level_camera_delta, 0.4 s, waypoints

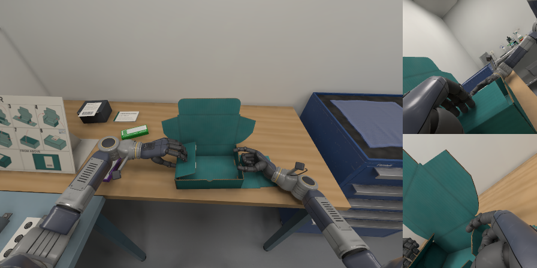R 142 527 386, -100 7 -3, -4 -6 100, 46, tips 36 7 123, 26 92 125, 6 44 73, -10 41 65, -21 39 59. L -82 504 368, 70 71 3, -71 70 -3, 42, tips 15 -18 125, 21 -74 126, 4 -74 126, -12 -75 122, -27 -77 109. Base. Camera 586, 0 70 71, 100 0 0

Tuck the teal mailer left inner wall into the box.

R500510500498500499504t491495500i495500500m500500500l500500500 L507505503499502523496t500496500i500501500m500501499r500500500l500500500 B500500500
